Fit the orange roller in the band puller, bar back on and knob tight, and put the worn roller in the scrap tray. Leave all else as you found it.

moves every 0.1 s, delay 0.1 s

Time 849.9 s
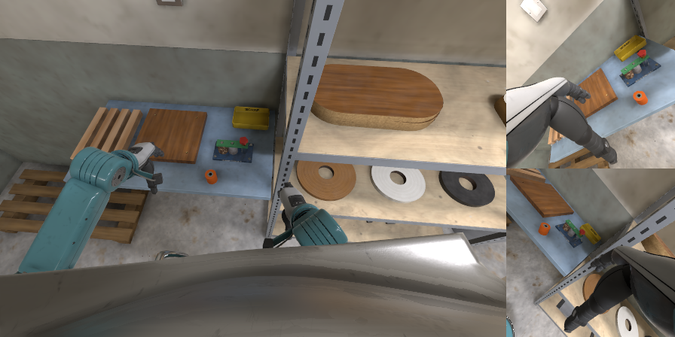C561 R524644296500600500491500600096t515488623i521606624m504606625e573606216 L435637325500600500508500400096t515512623i521394624m504394625e410603235

hold
R500502500e506503505 L500502500
R500508500e512509510 L500508500e503509499
R500515500e509515508 L500515500e504517499
R500521500e504519503 L500521500e504522499
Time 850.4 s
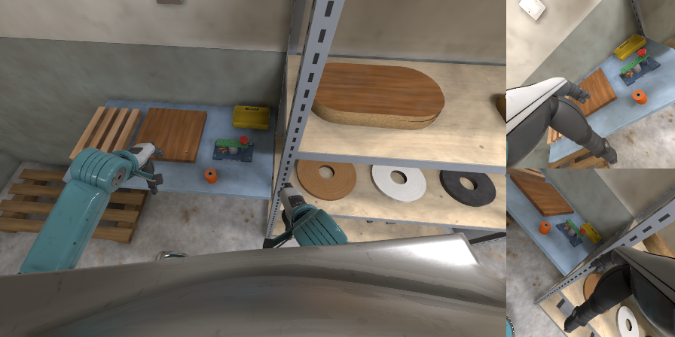C561 R524644296500600500491500600096t515488623i521606624m504606625e576606218 L435638325500600500508500400096t515512623i521394624m504394625e411604234

R500526500e501521500 L500526500e504524498
R500526500e500521500 L500526500e504524499
R500524500e500521500 L500524500e503523499
R500521500e500521500 L500521500e502522500
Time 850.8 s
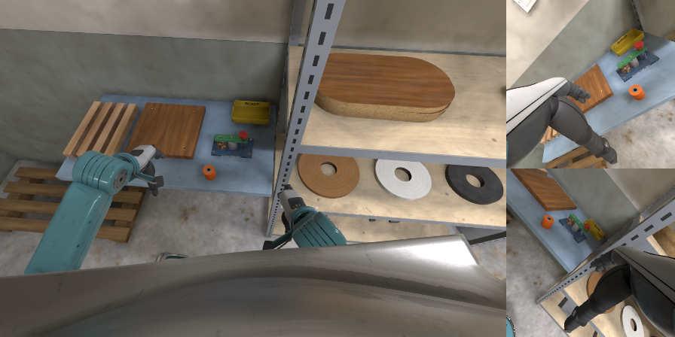C561 R524646295500600500491500600096t515488623i521606624m504606625e576606218 L435639324500600500508500400096t515512623i521394624m504394625e412604233

R500521500e500520500 L500521500e502522500
R500520500e500520500 L500520500e502522500
R500519500e500520500 L500520500e502522500
R500520500e500520500 L500520500e502522500
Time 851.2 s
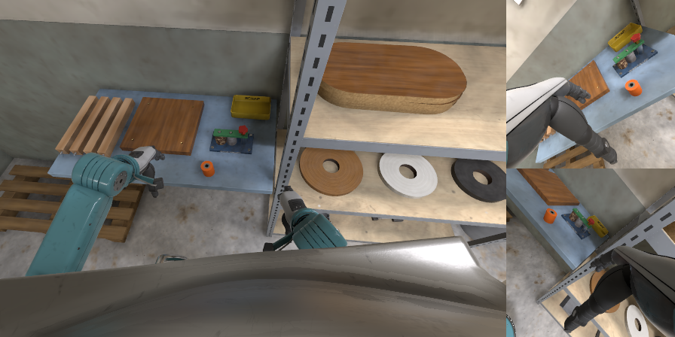C561 R524645294500600500491500600096t515488623i521606624m504606625e576606217 L435639323500600500508500400096t515512623i521394624m504394625e413605231

R500520500e500520500 L500520500e502522500
R500516500e500520500 L500516500e502522501
R500509500e500515501 L500508500e502517501
hold
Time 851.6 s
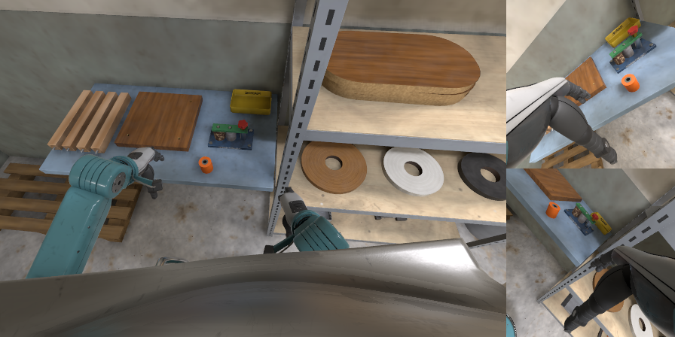C561 R524644293500600500491500600096t515488623i521606624m504606625e577606216 L435637322500600500508500400096t515512623i521394624m504394625e414605230

R500500500
hold
hold
hold
B502500496
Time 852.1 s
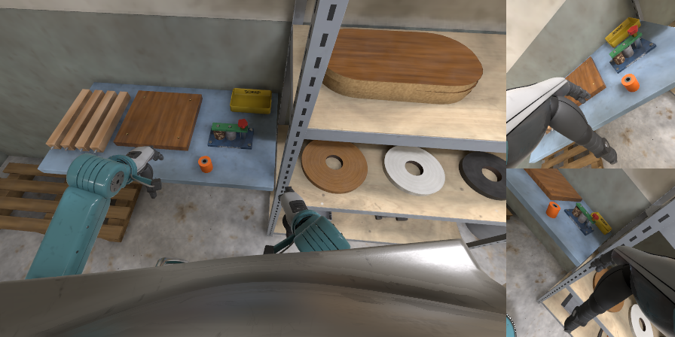C561 R524644293500600500491500600096t515488623i521606624m504606625e577606216 L435637322500600500508500400096t515512623i521394624m504394625e414605230

B507498486
B514496471
B521494457
B527493445
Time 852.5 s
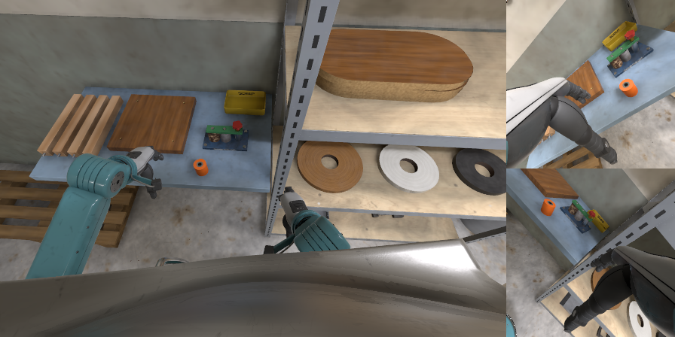C561 R524644293500600500491500600096t515488623i521606624m504606625e577606216 L435637322500600500508500400096t515512623i521394624m504394625e415605234

B530491437
B532490432
B533490431
B532491434
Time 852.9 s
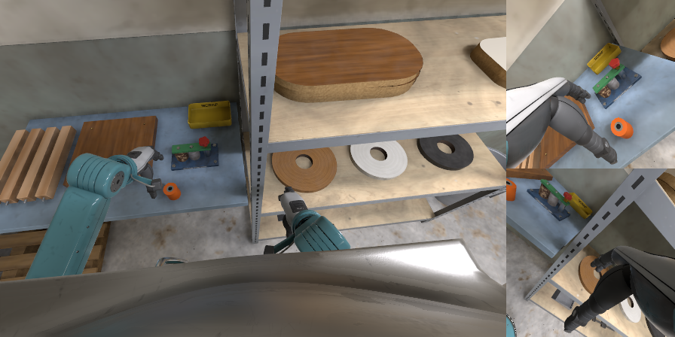C561 R524644293500600500491500600096t515488623i521606624m504606625e577606216 L435637322500600500508500400096t515512623i521394624m504394625e415605235

B529491440
B525493448
B519495460
B512497474
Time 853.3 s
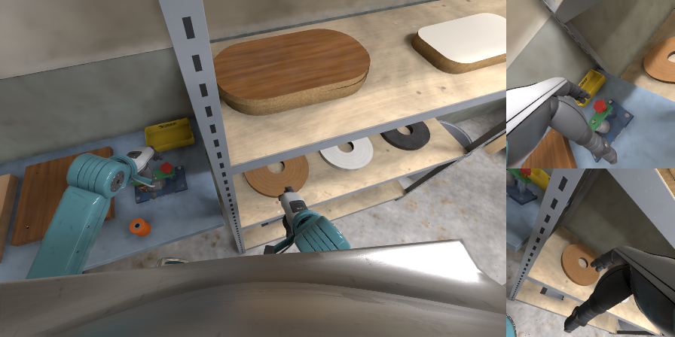C561 R524644293500600500491500600096t515488623i521606624m504606625e576606215 L435637322500600500508500400096t515512623i521394624m504394625e414605232

B505498489
hold
hold
hold
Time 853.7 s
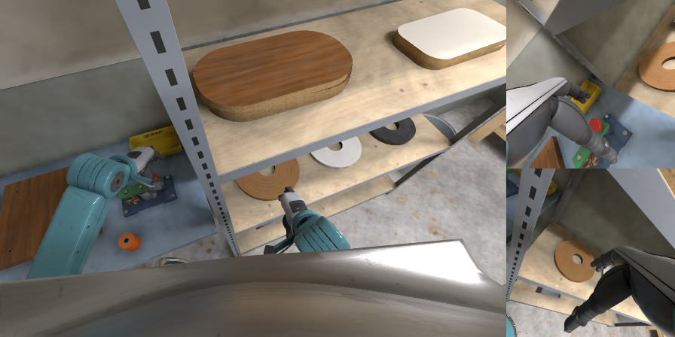C561 R524644293500600500491500600096t515488623i521606624m504606625e576606216 L435637322500600500508500400096t515512623i521394624m504394625e414605230

hold
hold
hold
L493504503500495500500t500498501i500502501m500502500
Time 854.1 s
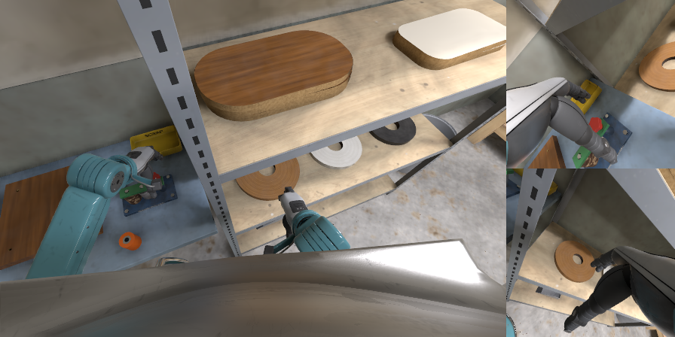C561 R524644293500600500491500600096t515488623i521606624m504606625e576606216 L435637322500600500508500400096t515512623i521394624m504394625e414605230

L486508508500490500500t500493501i500507501m500508500
L481511512500486500500t500489501i500511501m500512500
L479512513500484500500t500488500i500513500m500512500
L481510510500486500500t500488500i500511500m500512500
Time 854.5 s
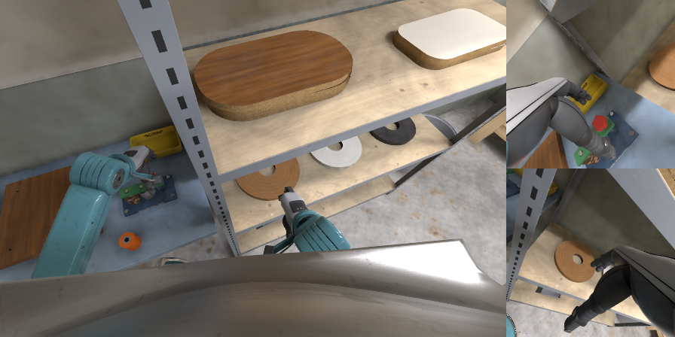C561 R524644293500600500491500600096t515488623i521606624m504606625e577606216 L429641325500600500524500403085t515503624i521404626m504403625e418606233

L486507508500489501500t500488500i500511500m500512500
L493504504500494501500t500487500i500512500m500512500
L498502501t500498500i500502500m500504500
Lt500489500i500506500m500503500
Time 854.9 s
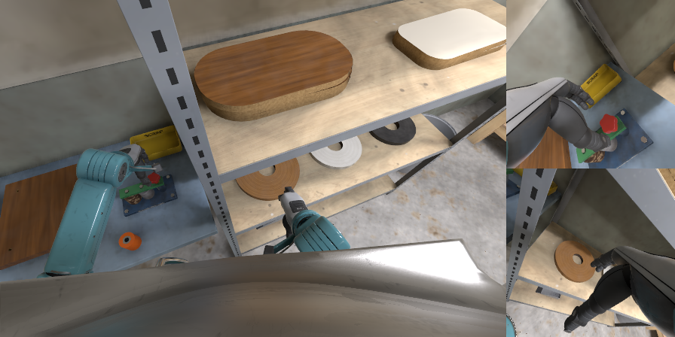C561 R524644293500600500491500600096t515488623i521606624m504606625e576606216 L424643328500600500537500407056t515489624i521418625m504417625e420607235

L500500500t500499500i500502500m500502500
Lt500496500i500505500m500505500
Lt500496500i500504500m500502500
Lt501481497i500512498m500506499
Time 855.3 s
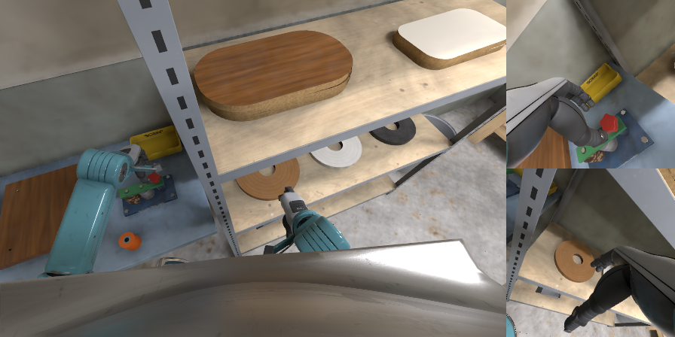C561 R524644293500600500491500600096t515488623i521606624m504606625e577606216 L424643328500600500537500407050t515486624i521421626m504420625e420607235

L496503501t500497500i500503500m500502500
L489509501t500503500i500498500
L486512502
L486512501
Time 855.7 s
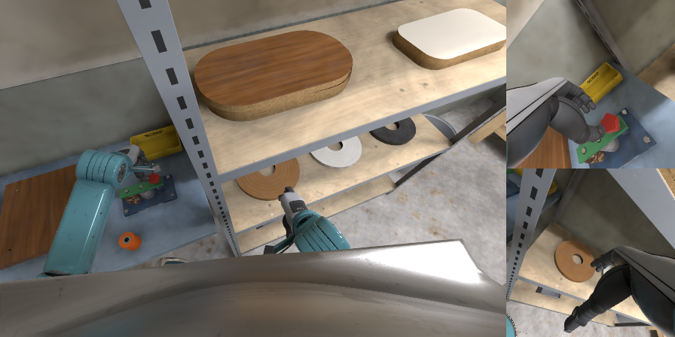C561 R524644293500600500491500600096t515488623i521606624m504606625e576606216 L421646329500600500537500407041t515480624i521425625m504423625e418607234

L490508501
hold
hold
L500501500
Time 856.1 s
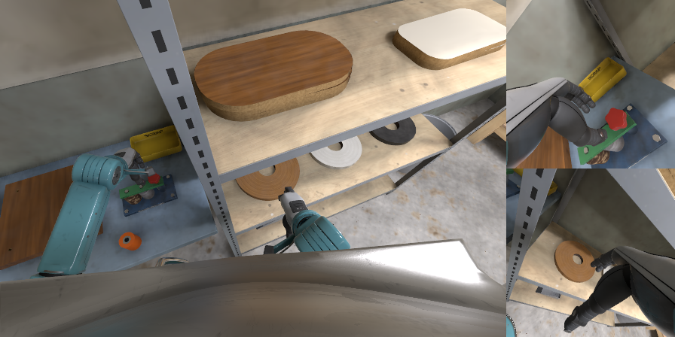C561 R524644293500600500491500600096t515488623i521606624m504606625e576606216 L418648329500600500537500407045t515483624i521423625m504423625e417606234

L500506500
L502511501
L511509505500503500500
L519503508500507500500
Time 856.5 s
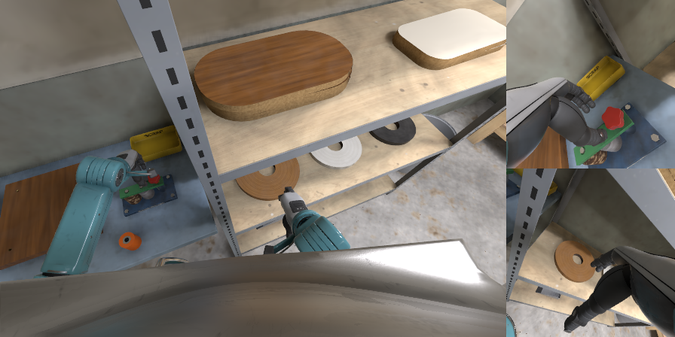C561 R524644293500600500491500600096t515488623i521606624m504606625e577606216 L420652330500600500535500406045t515483624i521423625m504423625e419607235

L519500508500508500500
L518500507501508499500
L516500508501508499500t508496501
L513499511501508500500t510492501
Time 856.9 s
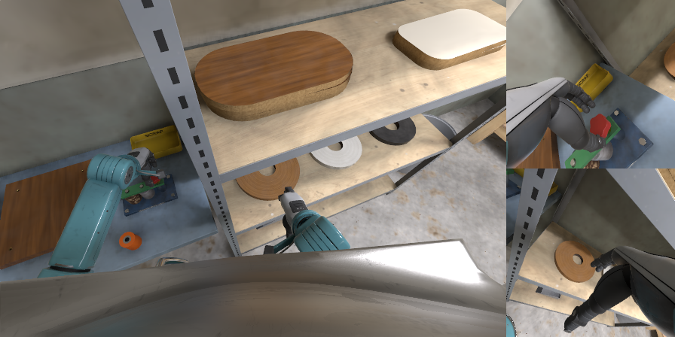C561 R524644293500600500491500600096t515488623i521606624m504606625e577606216 L426652332500600500523500403055t509493624i521423625m504423625e418606238

L508499514501508500500t510488501
L502500515500508500500t508484500
L497500514500508500500t503482499
L493499511501508500500t498484499
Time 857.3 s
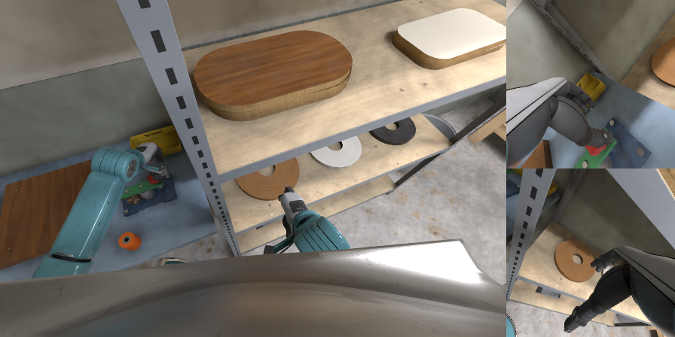C561 R524644293500600500491500600096t515488623i521606624m504606625e576606216 L429652337500600499511499401047t523485625i521423625m504423625e416605242

L489499507501508500500t496489499
L487500502500509500500t494495499
L488500498500509500500t492500500
L490501494500508500500t490505500
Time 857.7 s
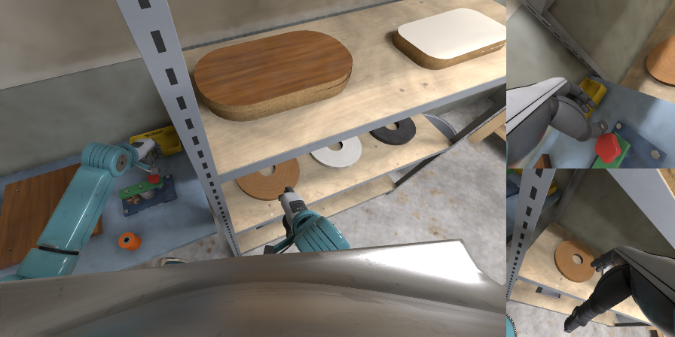C561 R524644293500600500491500600096t515488623i521606624m504606625e576606216 L425651339500600500499500400033t521472623i521423625m504423625e411602244

L494502489500508500500t491508501
L497502487500509500500t493511501
L502502486499509500500t496514501
L507502486499509500500t499515501
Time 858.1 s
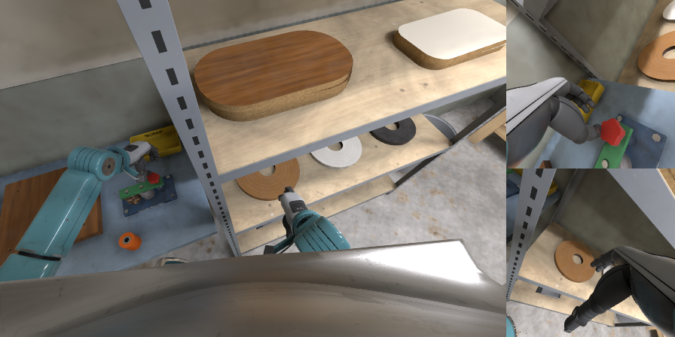C561 R524644293500600500491500600096t515488623i521606624m504606625e577606216 L424651335499600500487500401037t510476623i521423625m504423625e406600241

L511501489500509499500t502514501
L514501492500508499500t506511501
L516500496500508499500t509507501
L516500500500508500500t511501501
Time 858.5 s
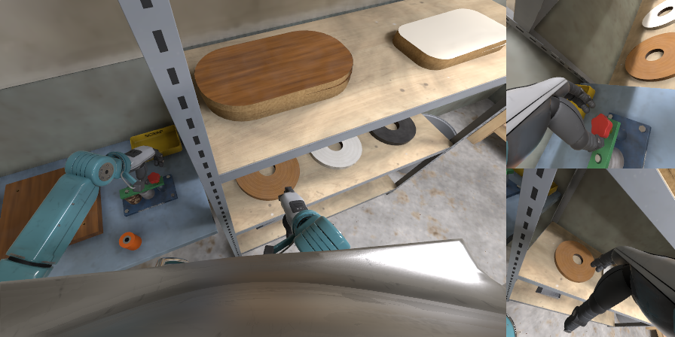C561 R524644293500600500491500600096t515488623i521606624m504606625e577606216 L428652332500600500475500403055t507493623i521423625m504423625e404599239

L514500505500508500500t511496501
L512499509500508499500t509491501
L508499511500508499500t506487501
L504499513500508500500t502484501
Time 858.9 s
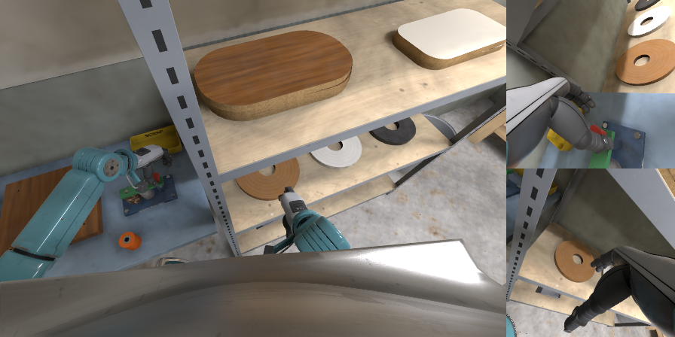C561 R524644293500600500491500600096t515488623i521606624m504606625e576606216 L433652334500600500463500407058t522496624i521423625m504423625e404598244

L498499512500509500500t498483500
L493499511501509500500t496484499
L487500507501509500500t490489499
L486501502500509500500t488496499
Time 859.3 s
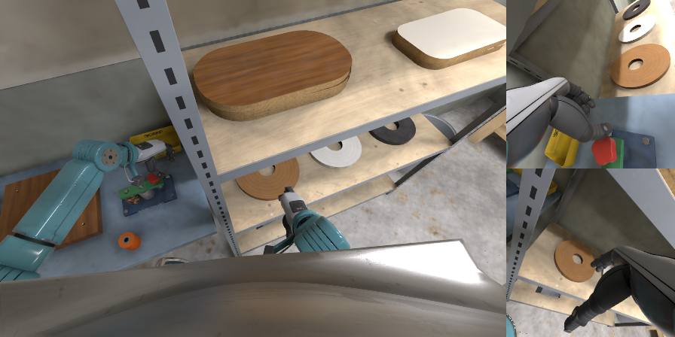C561 R524644293500600500491500600096t515488623i521606624m504606625e576606216 L432651338500600500452501412037t525475623i521423625m504423625e402596249

L487501496500509500500t489503500
L489501492500509500500t490508501
L493502488500508500500t493511501
L497502486499508500500t495514502
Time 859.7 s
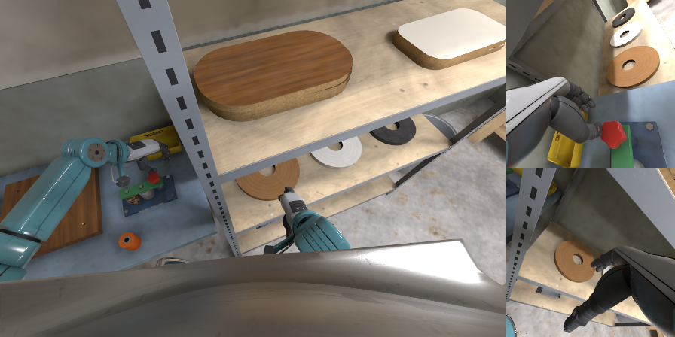C561 R524644293500600500491500600096t515488623i521606624m504606625e576606216 L428651336500600501442501419035t511473623i521423625m504423625e398593248

L502502484499509500500t499514501
L506502485499509500500t503513501
L510501487499508500500t507510501
L514501490500508500500t510506501
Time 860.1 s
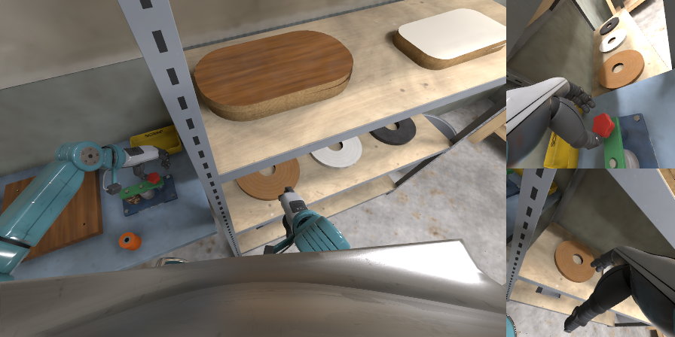C561 R524644293500600500491500600096t515488623i521606624m504606625e577606216 L429651331500600500432500427051t505489623i521423625m504423625e396592246

L515500494500508499500t512501501
L516500498499508499500t512495501
L515500503500508499500t510490501
L512499508500509499500t507486501
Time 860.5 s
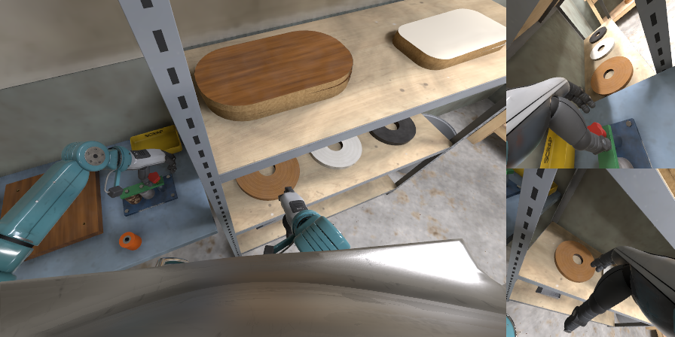C561 R524644293500600500491500600096t515488623i521606624m504606625e577606216 L435651330500600500424500435060t519498624i521423625m504423625e397593249

L507500510500509500500t502482500
L502499512501508500500t498482500
L497499512501509500500t495484499
L492500511500509500500t491491500
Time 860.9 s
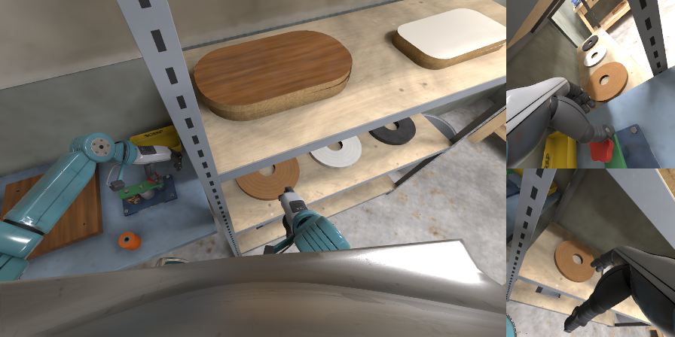C561 R524644293500600500491500600096t515488623i521606624m504606625e576606216 L436651334500600500417500445040t529478624i521423625m504423625e399592255

L488500507500509500500t489498500
L487501501500509500500t488505501
L487501496500509500500t486509501
L487502491500509500500t488514501
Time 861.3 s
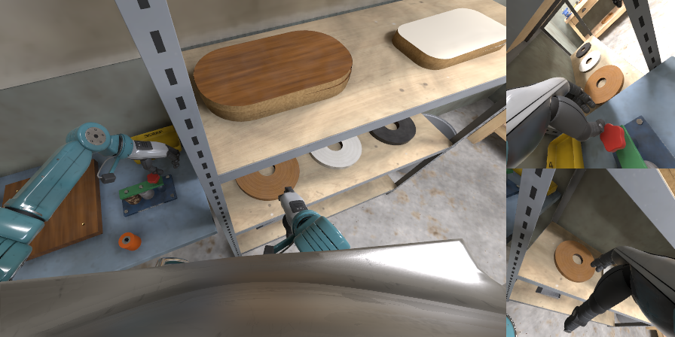C561 R524644293500600500491500600096t515488623i521606624m504606625e576606216 L433651335500600500410500456031t516469622i521423625m504423625e399590258

L490502487500509500500t492517501
L494502484500509500500t498517501
L500501483499508500500t503515501
L505501484499508500500t506510501
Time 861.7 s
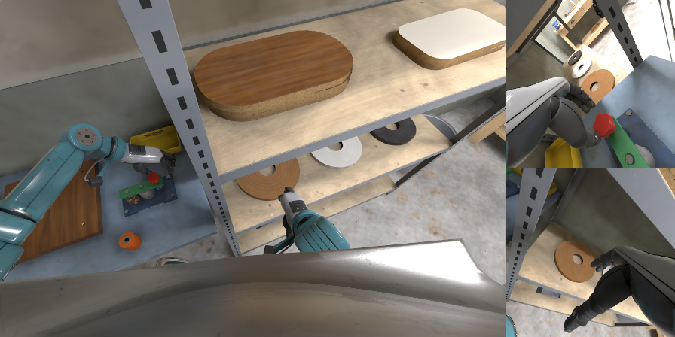C561 R524644293500600500491500600096t515488623i521606624m504606625e577606216 L431651330500600501406500467048t504487623i521423625m504423625e397589256

L508501486499508500500t509505502
L511501489499508500500t512499502
L513500494500509500500t512494502
L514500498500509499500t511488501
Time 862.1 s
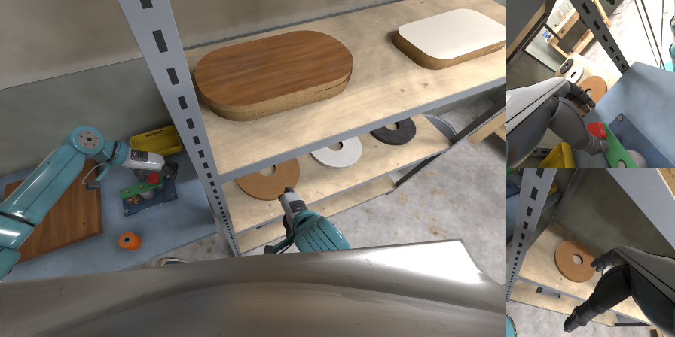C561 R524644293500600500491500600096t515488623i521606624m504606625e577606216 L434651326499600500402499479061t513499624i521423625m504423625e398589256

L513500503500508499500t507484501
L512500507500508499500t502480500
L508500510500509499500t497480499
L503499513500509500500t491481499
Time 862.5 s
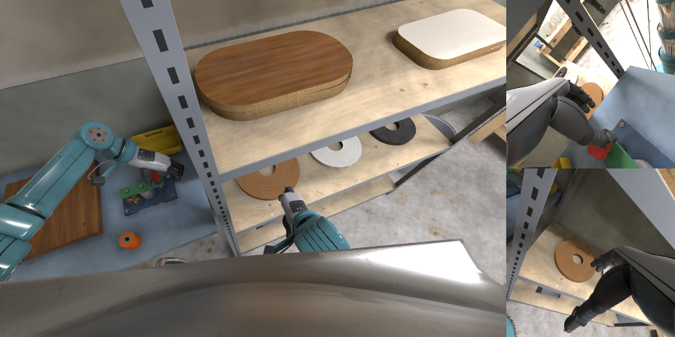C561 R524644293500600500491500600096t515488623i521606624m504606625e576606216 L438651327500600499400500490047t530485624i521423625m504423625e401589261

L497500514501509500500t487488499
L491501511501510500500t485498500
L488501505500510500500t488506501
L486501499500509500500t490510501
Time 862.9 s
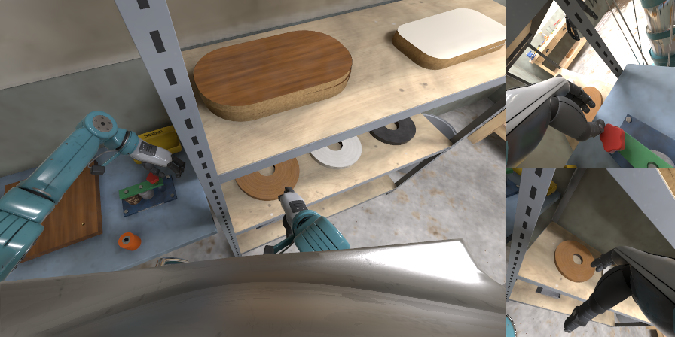C561 R524644293500600500491500600096t515488623i521606624m504606625e576606216 L436651331500600500400500503030t516468622i521423625m504423625e403587267

L486501495500508500500t493514502
L486501491499508500500t497516502
L481499490499505500500t502516502
L477497491t506513501
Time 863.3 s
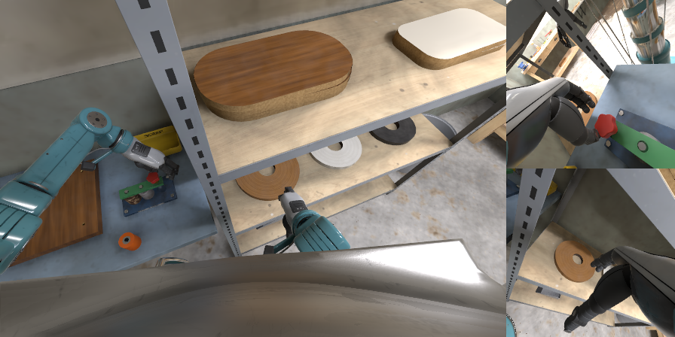C561 R524644293500600500491500600096t515488623i521606624m504606625e576606215 L430651329500600500401500514044t506482624i521423625m504423625e402586268

L484497494t509508501
Lt506500500
Lt504496500
hold
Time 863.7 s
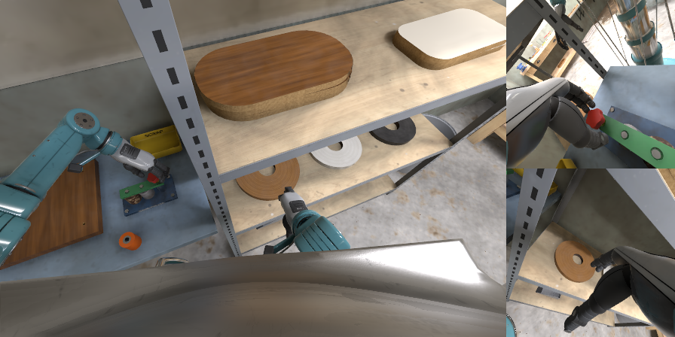C561 R524644293500600500491500600096t515488623i521606624m504606625e576606216 L426650327500600500401500514049t515487624i521423625m504423625e400585267

L500500500500503500500i500502500m500503500
L500500500500516500500t500495500i500505500m500505500
L500500501500530500500t500495500m500505500
L500500501500537500500i500505500m500505500
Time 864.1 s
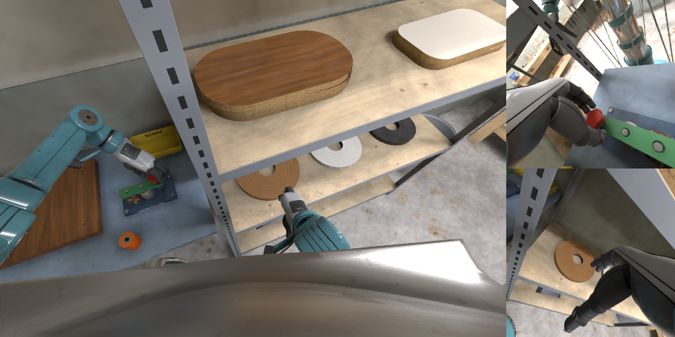C561 R524644293500600500491500600096t515488623i521606624m504606625e577606216 L426650327500600500407500536040t515482624i521427625m504427625e404583273

L500500500500536500500t500496500i500505500m500505500
L501499499500523501500t500496500m500505500
Lt500496500i500505500m500505500
Lt500496500i500499500m500505500
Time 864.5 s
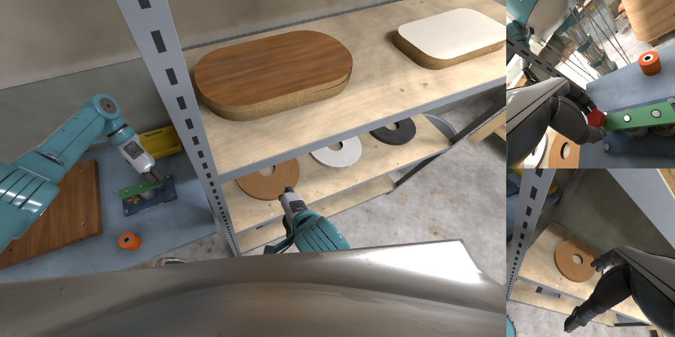C561 R524644293500600500491500600096t515488623i521606624m504606625e576606216 L427650327500600500425500566032t515479624i521431625m504432626e410580280

L500501500499500500500t500499500i500501500m500501500
Lt501490498i500507498m500503498
L500500500500500500500t501480495i500513497m500506497
Lt502474492i499517495m500509496
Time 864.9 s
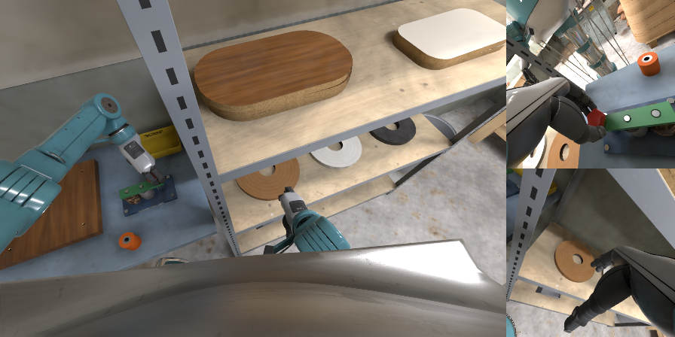C561 R524644293500600500491500600096t515488623i521606624m504606625e576606216 L427650327500600500425500566029t515477624i521432625m504433625e410579281

L500500499500497500500i499516495
L500500499500479500500t502474492i499517495m500510497
L500500499500461500500
L500500499500452500500t503474492e469514458
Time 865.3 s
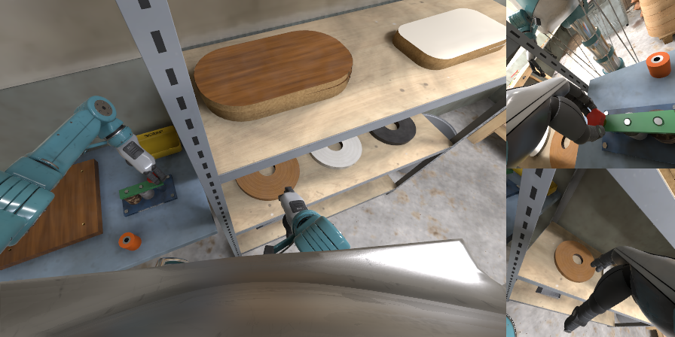C561 R524644293500600500491500600096t515488623i521606624m504606625e576606216 L427650327500600500409500541028t514476624i521433625m504434625e405583274

L500501500500450500500t504474492m501509497
L499501500500449500500
L499501499501449500500
L499501499501449499500
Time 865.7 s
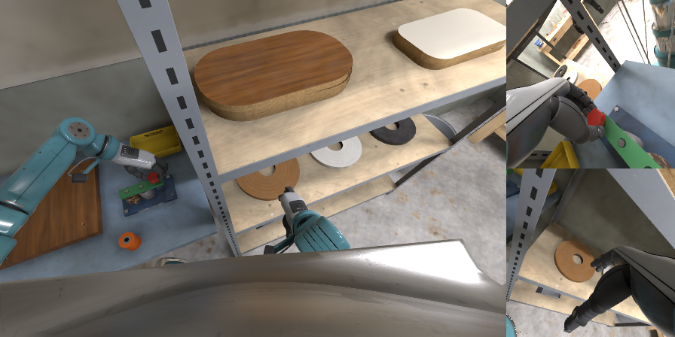C561 R524644293500600500491500600096t515488623i521606624m504606625e576606216 L427650327499600500405499469028t514476624i521433625m504434625e394587255

L499501499501450499500
L500501499500450500500
L500501499500450500500e512518468
L501501499501450500500
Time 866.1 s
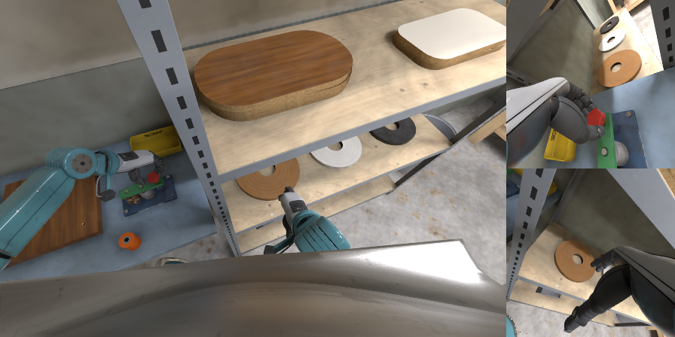C561 R524644293500600500491500600096t515488623i521606624m504606625e577606216 L427650327500600499451499413028t514476624i521433625m504434625e394592239

L500499499501452500500
L500492499500469500500
L498484500500488500500
L490480502
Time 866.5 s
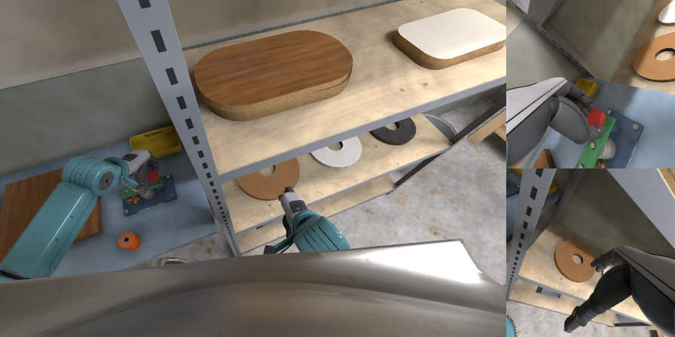C561 R524644293500600500491500600096t515488623i521606624m504606625e576606216 L426646327500600500494500400028t515476624i521433625m504434625e403599234

L479480504
L466487507
L456496510
L451499511
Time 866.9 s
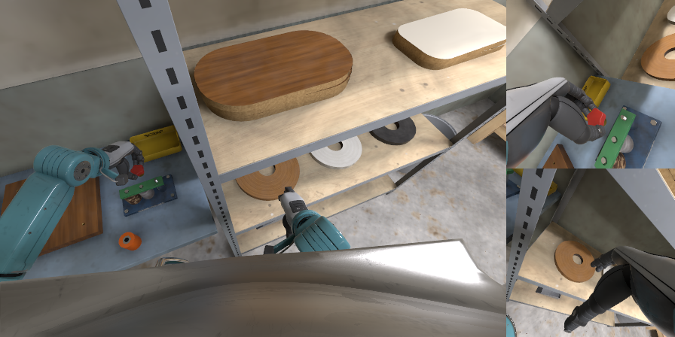C561 R524644293500600500491500600096t515488623i521606624m504606625e576606216 L413641330500600500494500400028t515476624i521433625m504434625e396594235

L450500511
L450501511
L452505510
L460518509
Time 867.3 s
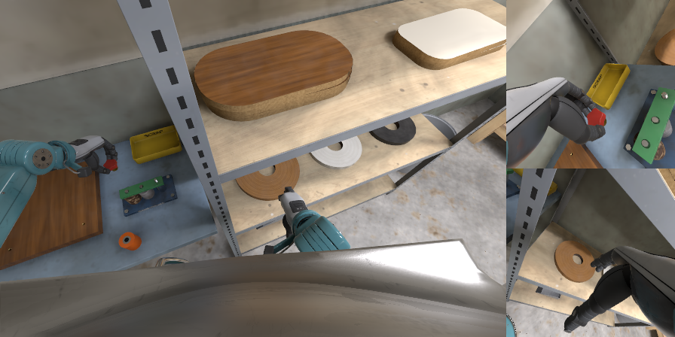C561 R524644293500600500491500600096t515488623i521606624m504606625e577606216 L392642335500600500494500400028t515476624i521433625m504434625e389588239

L469532507
L483542504
L493544501
L500539499
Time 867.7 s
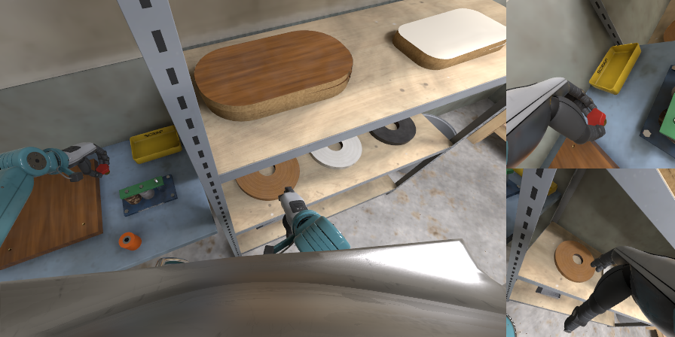C561 R524644293500600500491500600096t515488623i521606624m504606625e577606216 L382658337500600500494500400028t515476624i521433625m504434625e393590246

L501530500
L501521500
L501513500
L500507500
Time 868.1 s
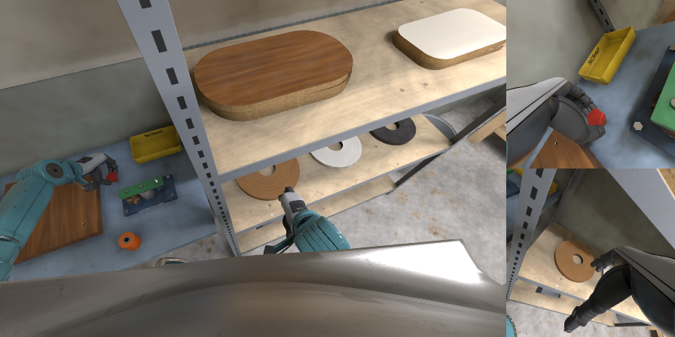C561 R524644293500600500491500600096t515488623i521606624m504606625e577606216 L383668337500600500495500400028t515476624i521433625m504434625e397592249

L500502500
hold
hold
Lt503480495i500513497m500507498
Lt501493499i500504499m500502499
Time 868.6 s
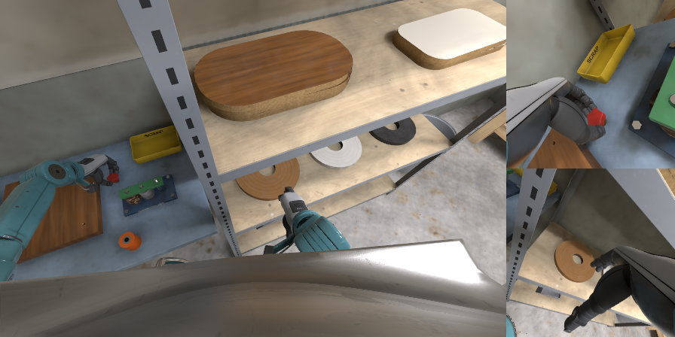C561 R524644293500600500491500600096t515488623i521606624m504606625e576606216 L383668337500600500495500400028t515476624i521433625m504434625e397592250

Lt500501500i500499500m500499500
Lt500501500m500499500
Lt500501500i500498500m500498500
L500499500t500502500i500498500m500498500
L500491500t500505500i500494500m500492500
